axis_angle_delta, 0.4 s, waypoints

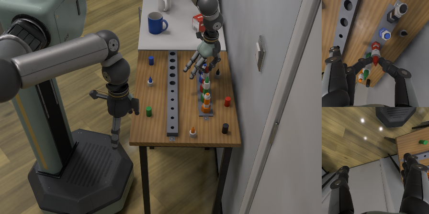R 418 -301 261, 0 0 -100, 0 100 0, 126, tips 0 -75 145, 23 74 147, 0 74 147, -23 74 147. L 610 186 136, -2 0 -100, 80 60 -2, 10, tips 0 16 144, 23 -87 141, 0 -13 146, -23 -79 144. Base. Camera 734 -1008 1156, -18 66 -73, 97 25 -1

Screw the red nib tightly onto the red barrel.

right position: 0.0 0.0 0.0; rotation: -0.54 -0.84 0.02 0.1
left position: 0.0 0.0 -0.1; rotation: 0.00 0.00 -1.00 53.3; gripper: 0.0; thumb: 0.0 -1.0 -0.4; index: 0.0 -0.2 -0.1; middle: 0.0 1.6 -0.7; ring: 0.0 0.0 0.0
base: 0.0 0.0 0.0
